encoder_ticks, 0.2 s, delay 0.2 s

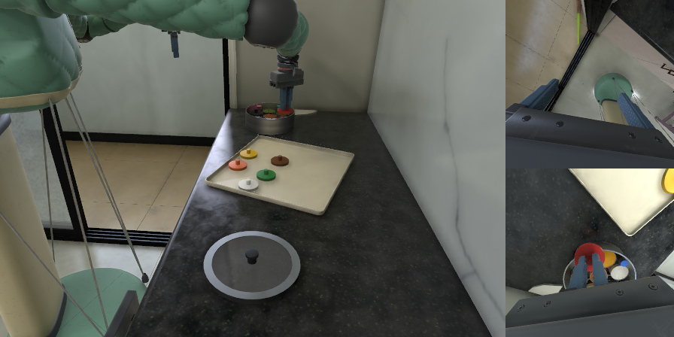R joints 82 15 -101 83 -97 76 -37, 806 94 107, 0 0 -100, -96 -28 0, 11. L joints -10 65 12 139 73 -109 41, 456 452 242, 0 0 -100, 0 -100 0, 110. Torso joints 800. Base. Camera 393 -1066 515, 22 85 -47, 97 -24 0
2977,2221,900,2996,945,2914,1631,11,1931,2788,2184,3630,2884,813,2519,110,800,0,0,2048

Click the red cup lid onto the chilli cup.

2965,2168,903,2934,943,2909,1623,7,1933,2789,2181,3632,2884,813,2522,110,800,0,0,2048
